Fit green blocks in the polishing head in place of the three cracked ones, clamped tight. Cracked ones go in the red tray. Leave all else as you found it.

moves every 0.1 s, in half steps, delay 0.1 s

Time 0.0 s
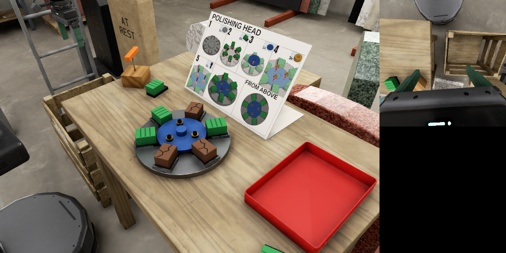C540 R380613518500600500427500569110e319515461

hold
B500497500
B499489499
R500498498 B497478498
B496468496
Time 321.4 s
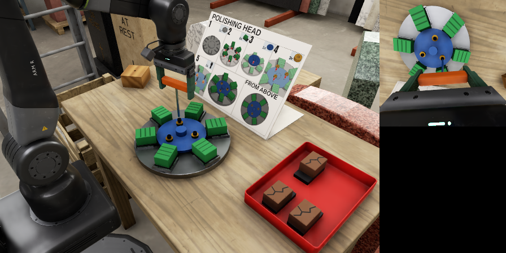C540 R483619431498600499413499550095e417513388

R498498499500388500500
R500498500500388500500
R501500498500388500500
R501500498500388500500
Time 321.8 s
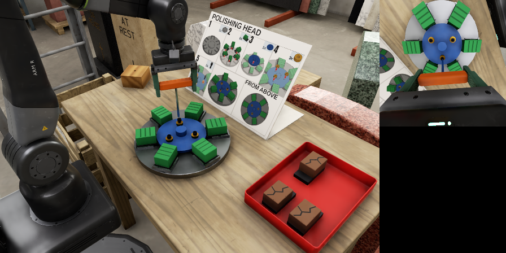C540 R483619431499600498405499468095e417513388

R498498499500388500500
R498500499502388501500
R500502500502394501500
R500506500501420498500
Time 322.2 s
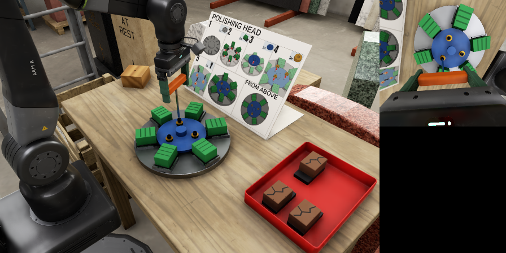C540 R483619431500600498461498408095e416513388

R500508500501450498500
R498510499500476500500
R498512499500492500500
R498508499
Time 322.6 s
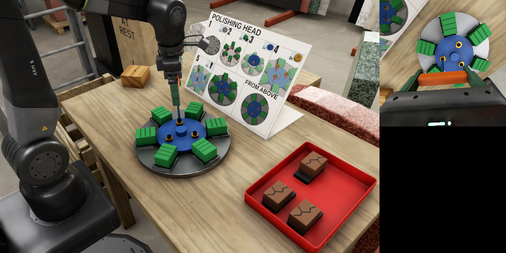C540 R483621431501600499502499400095e417513388

hold
hold
R498500499500550500500
R498500499500598500500
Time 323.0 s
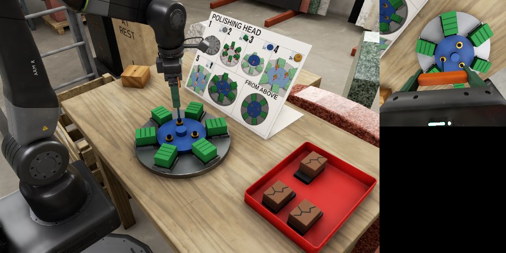C540 R483622431502600499503499400095e417514389

R498500499499616502500
R498500499499618502500
R498500499500618500500
R498500499500618500500
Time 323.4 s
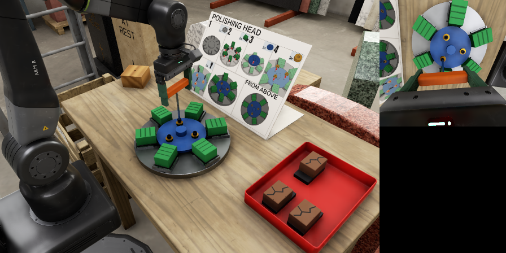C540 R483622431500600498430499428095e417514389

R498500499500618500500
R498500499500618500500
R498500499500618500500
R497500500500618500500
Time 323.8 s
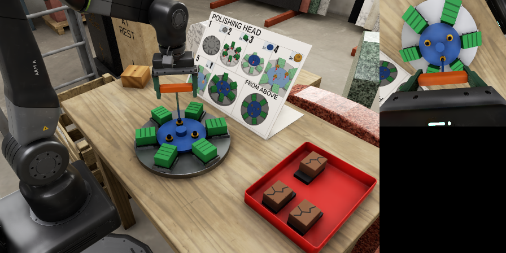C540 R483622431499600499402499520095e418514389

R497500500500618500500
R499500502500618500500
R500500500502620501500
R500500500503620500500
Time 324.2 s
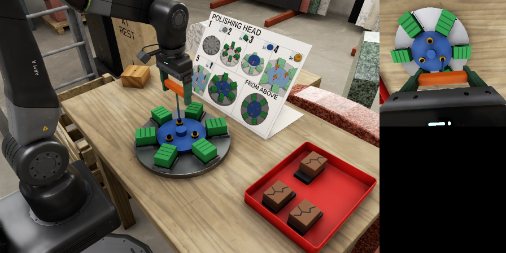C540 R483622431499600499444500583095e418514389

R500500500501618498500
R499500502500618500500
R500500500500618500500
R500500500501618498500
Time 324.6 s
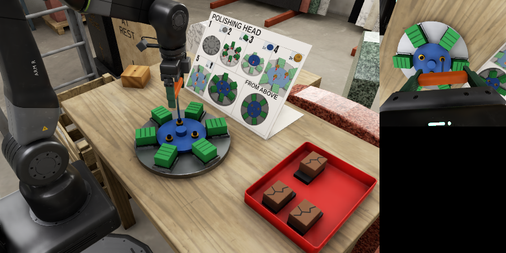C540 R483622431499600501541500591095e418514389

R500500500501618498500
R500500500500618500500
R500500500500618500500
R500500500498618499500
